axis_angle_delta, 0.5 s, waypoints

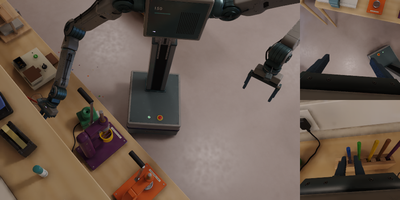R 478 -698 116, 57 -55 -61, -71 -71 -2, 19. L 441 380 549, 35 -7 -94, -56 -81 -15, 110. Camera 1004 -159 1575, -43 5 -90, -3 100 7

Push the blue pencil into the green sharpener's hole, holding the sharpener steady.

right position: 0.9 -0.7 -2.5; rotation: 0.58 -0.81 -0.11 0.1
left position: 0.0 0.0 0.0; rotation: -0.18 -0.98 0.04 0.1
